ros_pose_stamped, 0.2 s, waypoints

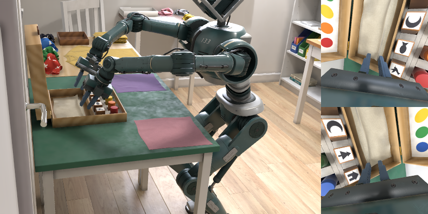R 645 -105 829, 49 17 -85, 87 -1 50, 22. L 644 106 829, 48 -17 -86, -87 0 -49, 23. Base. Camera 848 1655 1525, -29 -86 -41, -95 29 6
right_pose: {position: {x: 0.6447, y: -0.1050, z: 0.8288}, orientation: {x: 0.668, y: 0.693, z: 0.242, w: 0.121}}
right_gripper: {position: 0.0220}
left_pose: {position: {x: 0.6444, y: 0.1056, z: 0.8292}, orientation: {x: -0.664, y: 0.698, z: -0.239, w: 0.120}}
left_gripper: {position: 0.0227}
base: {forward: 0.0000, left: 0.0000, turn_left: 0.000}

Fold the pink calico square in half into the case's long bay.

right_pose: {position: {x: 0.6377, y: -0.1041, z: 0.8569}, orientation: {x: 0.672, y: 0.695, z: 0.232, w: 0.110}}
right_gripper: {position: 0.0298}
left_pose: {position: {x: 0.6386, y: 0.1050, z: 0.8573}, orientation: {x: -0.667, y: 0.700, z: -0.228, w: 0.109}}
left_gripper: {position: 0.0299}
